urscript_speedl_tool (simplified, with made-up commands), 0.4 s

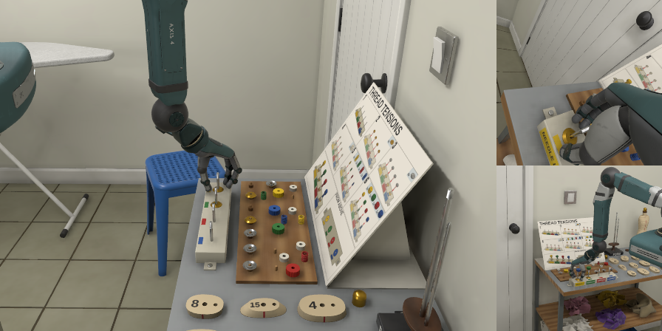R -72 571 993, 0 100 0, 86 0 51, 34, tips 15 22 125, 21 72 126, 4 71 125. Camera 615, 0 46 89, 100 0 0

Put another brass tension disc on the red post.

speedl(in_tool([-0.001, 0.000, -0.089, 0.00, 0.00, 0.00]), a=5)
rq_move(167)
set_thumb([0.000, 0.003, 0.000])
set_index([0.000, -0.003, 0.000])
set_middle([0.000, 0.000, 0.000])
